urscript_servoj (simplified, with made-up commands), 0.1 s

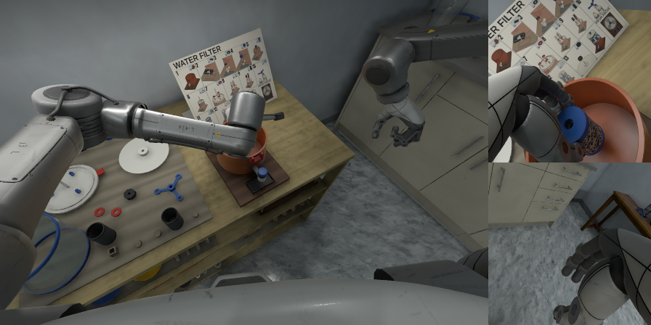R joints 89 79 -107 99 -94 96 -24, 490 -466 205, 0 0 -100, -51 -86 0, 42, tips 14 22 134, 26 79 135, 7 80 135, -11 44 71. L joints 72 26 -87 110 36 -94 114, 593 -47 144, 1 -1 -100, -98 -20 0, 40, tips 14 -22 134, 26 -78 135, 6 -77 135, -11 -47 60. Torso joints 783. Base. Head -6 56. Camera 128 -10 670, 56 -5 -83, -10 -100 0
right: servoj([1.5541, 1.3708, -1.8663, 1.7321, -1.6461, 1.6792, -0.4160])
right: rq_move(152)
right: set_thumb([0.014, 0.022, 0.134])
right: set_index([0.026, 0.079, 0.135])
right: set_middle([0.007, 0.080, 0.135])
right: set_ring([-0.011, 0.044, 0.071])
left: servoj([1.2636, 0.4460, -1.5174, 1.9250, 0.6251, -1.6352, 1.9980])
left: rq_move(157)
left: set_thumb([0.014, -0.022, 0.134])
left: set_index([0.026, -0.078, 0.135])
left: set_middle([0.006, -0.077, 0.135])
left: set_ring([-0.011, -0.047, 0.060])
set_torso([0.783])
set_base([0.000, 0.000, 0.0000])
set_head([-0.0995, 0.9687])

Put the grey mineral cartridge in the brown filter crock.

right: set_thumb([0.014, 0.021, 0.134])
right: set_middle([0.006, 0.080, 0.135])
left: servoj([1.2542, 0.4527, -1.5218, 1.9286, 0.6068, -1.6259, 2.0032])
left: rq_move(193)
left: set_thumb([0.015, -0.042, 0.129])
left: set_index([0.025, -0.067, 0.133])
left: set_middle([0.006, -0.068, 0.132])
set_base([0.000, 0.000, -0.0003])
set_head([-0.1000, 0.9670])
